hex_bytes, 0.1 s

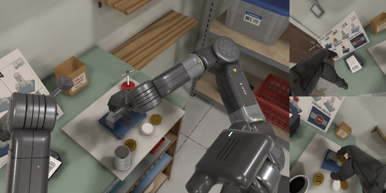R -69 729 535, -1 100 1, -64 -1 77, 61, tips 15 9 124, 24 85 126, 6 85 126, -10 40 63, -21 39 57. L -272 561 337, 0 100 0, 87 0 -49, 96, tips 15 12 123, 21 -106 124, 4 -106 125, -13 -107 122, -28 -104 102. Base. Camera 858, 1 76 65, 100 -2 0

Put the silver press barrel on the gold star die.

8B171E7ED7F780A7BE5C6800800800800800800800800800800800800800800800800800800800800800000800800800800800800800800800800800800800800800800800800
